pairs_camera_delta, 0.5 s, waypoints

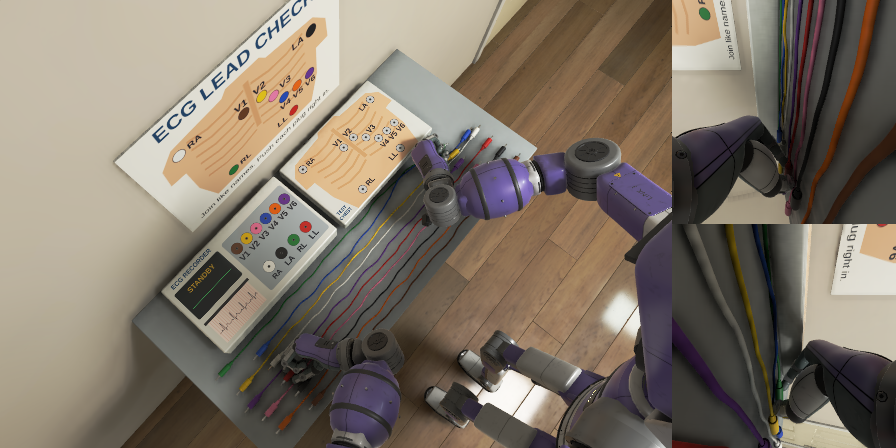R 254 -184 1140, 56 -42 71, -70 -70 14, 7, tips 14 31 124, 15 62 125, 6 44 74, -10 40 66. L -94 317 993, -57 73 38, 75 65 -12, 5, tips 13 -32 125, 15 -61 125, 6 -43 74, -10 -41 66. Base. Camera 1054, -1 -29 -96

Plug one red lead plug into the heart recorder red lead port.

R: position x=-1 y=+1 z=+3 rotation rx=-0.1 ry=-0.3 rz=-0.1 grip=-7 thumb thumb_x=+1 thumb_y=+6 thumb_z=+0 index index_x=+1 index_y=-4 index_z=+0 middle middle_x=+0 middle_y=+0 middle_z=+0 ring ring_x=+0 ring_y=+0 ring_z=+0 | L: position x=-1 y=+1 z=+2 rotation rx=+0.1 ry=+0.1 rz=+0.0 grip=-5 thumb thumb_x=+2 thumb_y=-9 thumb_z=-1 index index_x=+1 index_y=+5 index_z=+0 middle middle_x=+0 middle_y=+0 middle_z=+0 ring ring_x=+0 ring_y=+0 ring_z=+0 | base forward=+0 left=+0 turn_left=+0.0
